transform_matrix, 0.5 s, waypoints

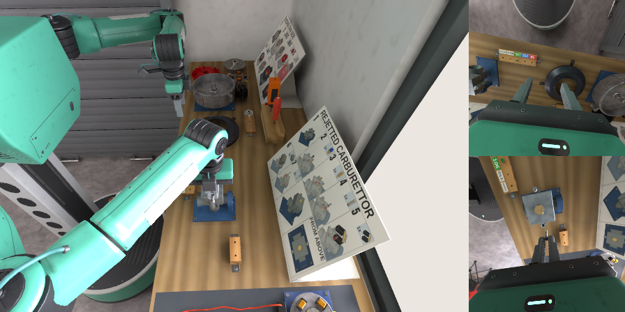R 611 -165 191, 0 -1 -100, 100 9 0, 8. L 466 154 233, 0 0 -100, -9 100 0, 59. Base. Camera 694 -529 764, -4 66 -75, 100 6 0
right matrix: -0.094 0.996 -0.001 0.611 0.996 0.094 -0.006 -0.165 -0.006 -0.002 -1.000 0.191; gripper: 0.008
left matrix: -0.996 -0.092 0.000 0.466 -0.092 0.996 0.002 0.154 0.000 0.002 -1.000 0.233; gripper: 0.059
base: 0.000 0.000 0.000

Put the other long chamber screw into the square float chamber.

right matrix: -0.094 0.996 -0.004 0.603 0.996 0.094 -0.004 -0.151 -0.003 -0.005 -1.000 0.194; gripper: 0.006
left matrix: -0.996 -0.092 0.001 0.466 -0.092 0.996 0.002 0.154 -0.001 0.002 -1.000 0.233
